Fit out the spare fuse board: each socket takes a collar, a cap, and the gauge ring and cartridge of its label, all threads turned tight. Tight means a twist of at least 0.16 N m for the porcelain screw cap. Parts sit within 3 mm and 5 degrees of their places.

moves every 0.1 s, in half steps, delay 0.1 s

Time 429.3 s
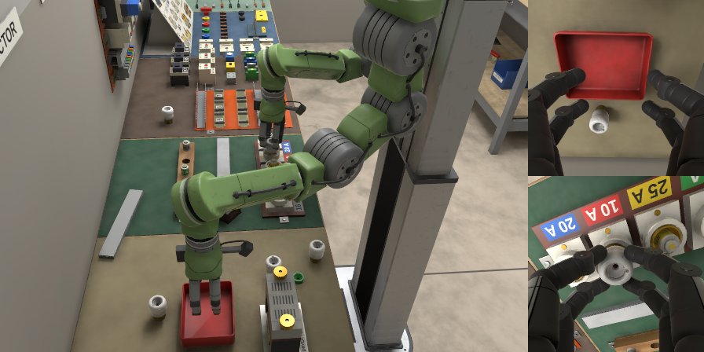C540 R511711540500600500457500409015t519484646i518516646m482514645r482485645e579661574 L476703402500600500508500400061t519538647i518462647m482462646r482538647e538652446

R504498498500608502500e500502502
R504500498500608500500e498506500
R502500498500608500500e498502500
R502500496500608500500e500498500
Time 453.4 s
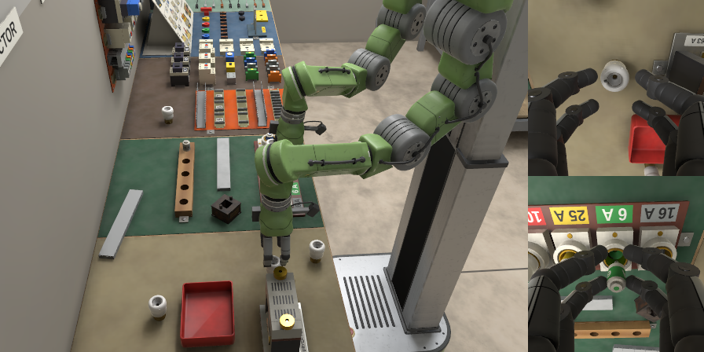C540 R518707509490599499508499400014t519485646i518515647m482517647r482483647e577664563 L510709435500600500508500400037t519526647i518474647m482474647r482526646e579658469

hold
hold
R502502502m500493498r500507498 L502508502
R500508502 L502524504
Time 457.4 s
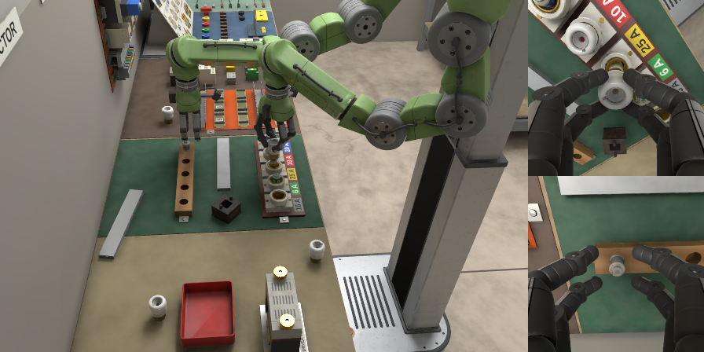C540 R452710549500600500508500400032t519476646i518524646m482524646r482476646e528646565 L512700525500600500577500436013t519514647i518485646m482485647r482515646e577661491

hold
R502498498
hold
hold
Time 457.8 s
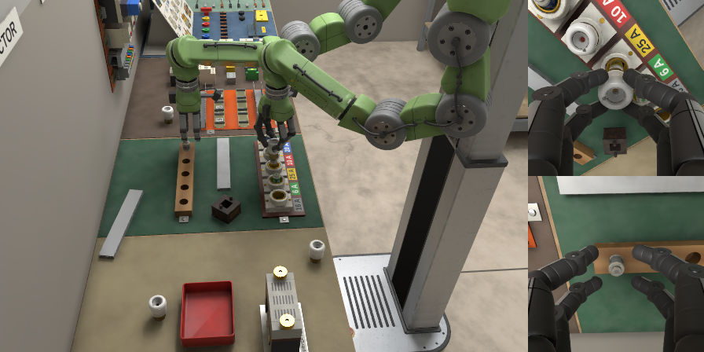C540 R452710549500600500508500400032t519476646i518524646m482524646r482476646e528646564 L512700525500600500577500436013t519514647i518485646m482485647r482515646e577661491

L504500498i501517493m501517493r501485493
L504504498
L504510496
L502516496
L502522498
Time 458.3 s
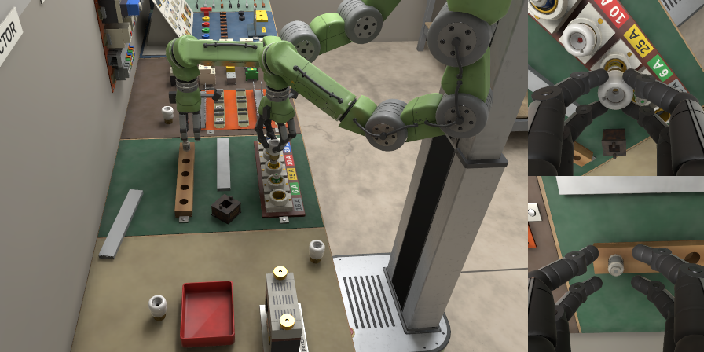C540 R452710548500600500508500400032t519476646i518524646m482524646r482476646e528646564 L512702524500600500577500436013t519514647i518485646m482485647r482514646e578662490

L502526500
L502526500
L502522500
L502520500
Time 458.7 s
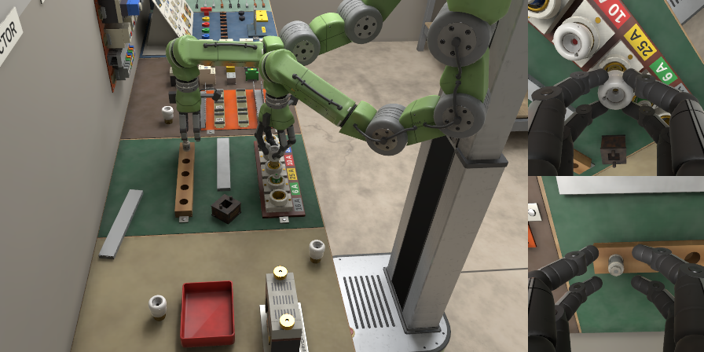C540 R452710548500600500508500400032t519476646i518524646m482524646r482476646e528646564 L512707524500600500577500436013t519514647i518485646m482485647r482514646e578665490

L502516500
L504512498500506502500
L502504498500542502500
L502504498500580500500i501517494m501517493r501485494
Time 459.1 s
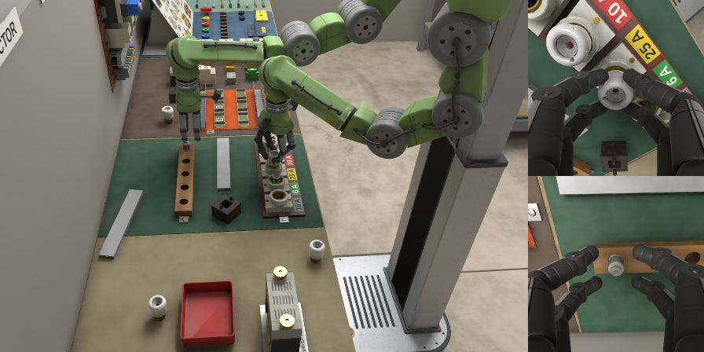C540 R452710549500600500508500400032t519476646i518524646m482524646r482476646e528646564 L512710524499600500573501432013t519514646i518484646m482485646r482514646e579666490

L502504498500598500500
L502502498500604500500i501517494m501517493r501485494e500482498
Re498500500 L502502498498604500500i501517493m501517493r501485494
L502504500498604500500
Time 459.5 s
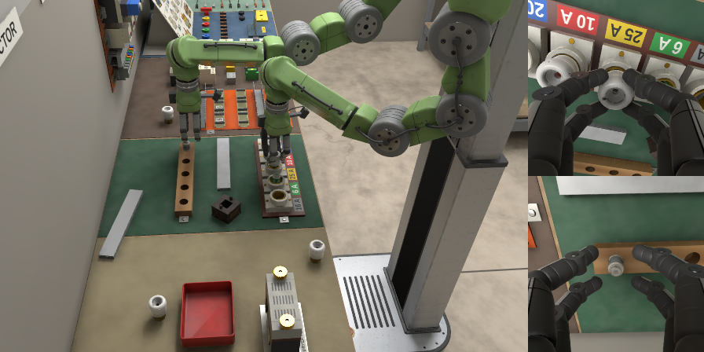C540 R452709548500600500508500400032t519476646i518524646m482524646r482476646e528646564 L512710524500600501511501401013t519514646i518484647m482485646r482514646e580663489

L502502500500604500500
L502502500500604500500i501517493m501517493r501485494
Re498500500 L502502500500602500500i501517493m501517493r501485494e502480498
L502502500500602500500i501517493m501517493r501485494
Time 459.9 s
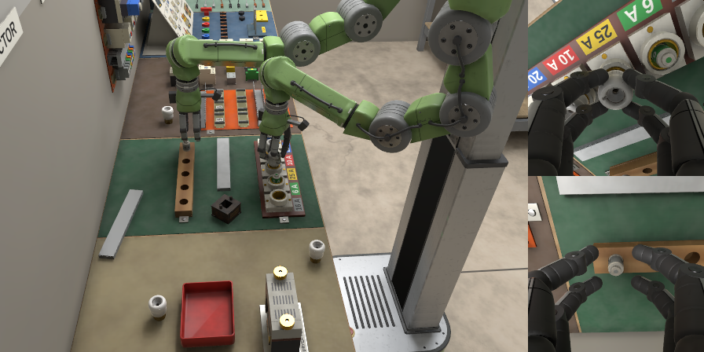C540 R452710548500600500508500400032t519476646i518524646m482524646r482476646e528647564 L512710524500600500439500421013t519514647i518485646m482485646r482515646e580660489

L502502500500604500500i501517493m501517493r501485494
R502498500 L502502500500604502500i501517493m501517493r501485494
L504502500500602502500i501517493m501517493r501485494
L504502500500602500500i501517493m501517493r501485494
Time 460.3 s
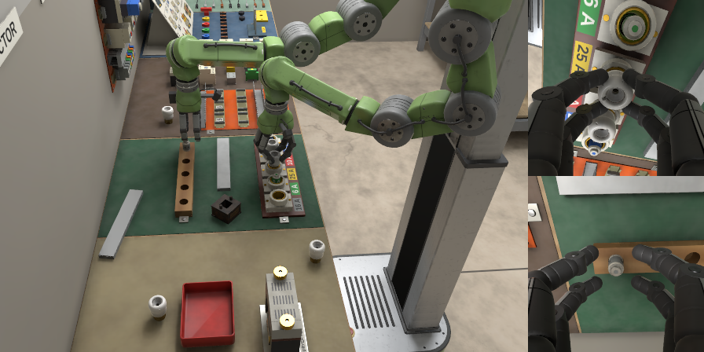C540 R452710548500600500508500400032t519476646i518524646m482524646r482476646e528647564 L512711525500600500401500485013t519514647i518485646m482485646r482515646e580657489

L502502498500604500500i502517493m502517493r501485493
L502502498500604500500i502517493m502517493r502485494
L504502498500602500500i502517493m502517493r502485494
L502500498500602500500i502517493m502517493r502485494
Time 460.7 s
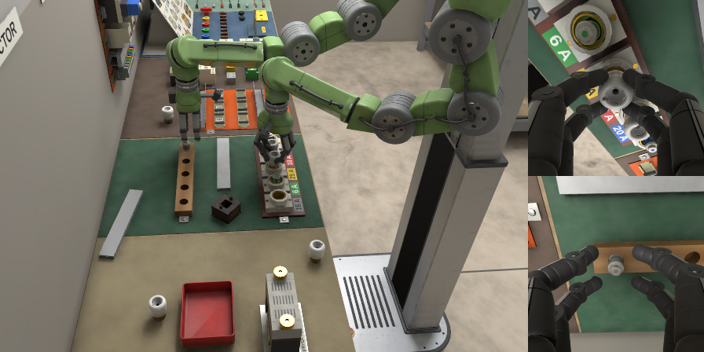C540 R452709549500600500508500400032t519476646i518524646m482524646r482476646e528647564 L512711525500600500418500557013t519514647i518485646m482485646r482515646e580654489

Re498500500 L502500498500602500500t498488495i502516493m502517493r502485494e498478500
L502500498500602500500i502517493m502517493r502485494
L502500498500604500500i502516493m502517493r502485493
L502500498500602500500t499488495i502516494m502517493r502485494e498500500
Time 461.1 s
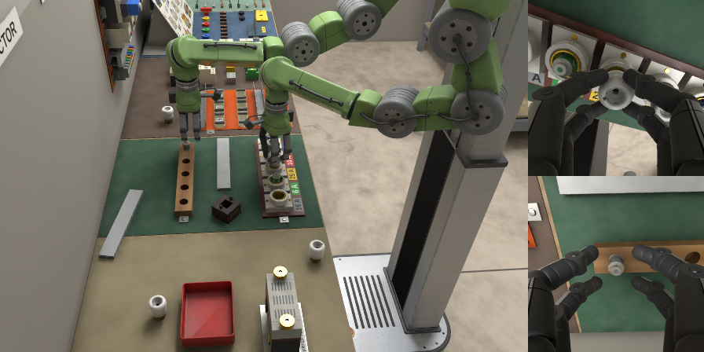C540 R452709549500600500508500400032t519476646i518524646m482524646r482476646e528647564 L512711525500600500480500598013t519514647i518485646m482485646r482515646e581650489

Re498494500 L502502498500602500500i502516494m502517493r502485494e498508502
L502500498500596500500t499491496i501512495m501513495r501488495
L502500498500560500500t500497499i500504499m500504499r500496499
Lt500501500i500499500m500499500r500501500
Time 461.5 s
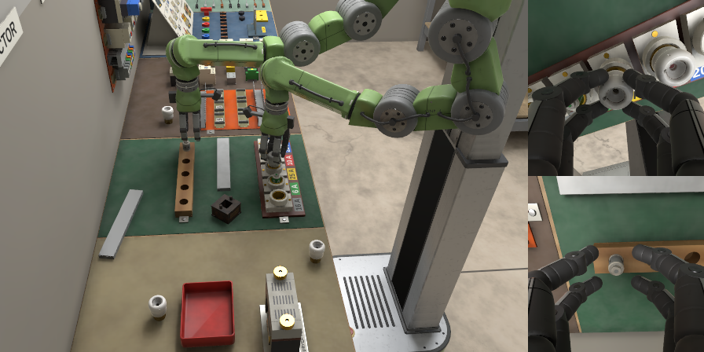C540 R452710549500600500508500400032t519476646i518524646m482524646r482476646e528646564 L512711525500600500548500588014t519514647i518485646m482485646r482515646e581650489

Lt500501500i500499500m500499500r500501500
L502502500500490500500t500502500i500498500m500498500r500501500
L502500500500454500500t499502500i500498500m500497500r500502500
L502498498500416500500t499506500i500494500m500494500r500506500
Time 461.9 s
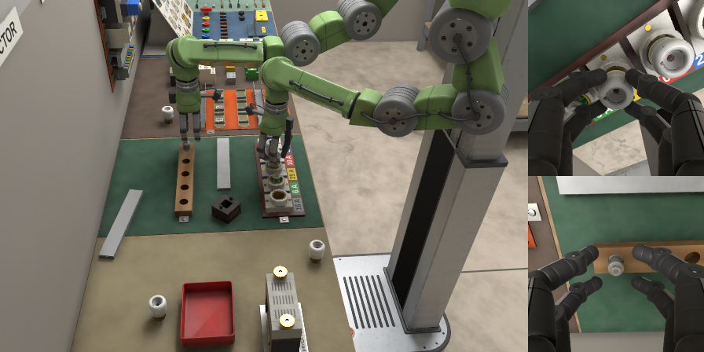C540 R452710548500600500508500400032t519476646i518524646m482524646r482476646e528646564 L512711525500600500545500589018t519517647i518483647m482482647r482517646e581651489

L502498500500398500500t499507500i500493500m500494500r500508500
L502496500500396500500t500506499i500495500m500496500r500507500
L502496500500394500500t500502500i500498500r500502501
L502496500500394500500r500499500
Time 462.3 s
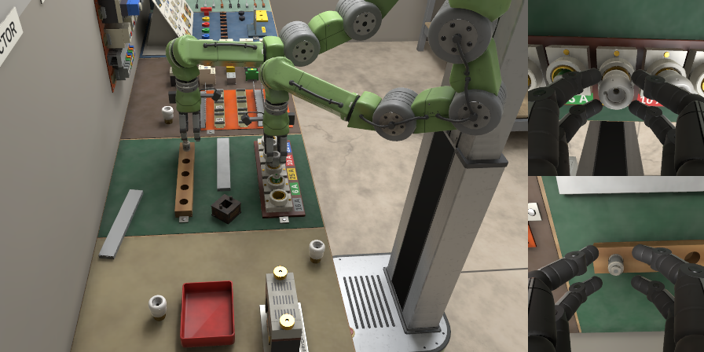C540 R452710548500600500508500400032t519476646i518524646m482524646r482476646e528647564 L512711524501600500473500596032t518524647i518476647m482477647r482524646e580654489

L502496500500394500500t500499500i500501500
L502498500500396500500t500499500r500499500
L502500500500396500500
L502498500500402500500
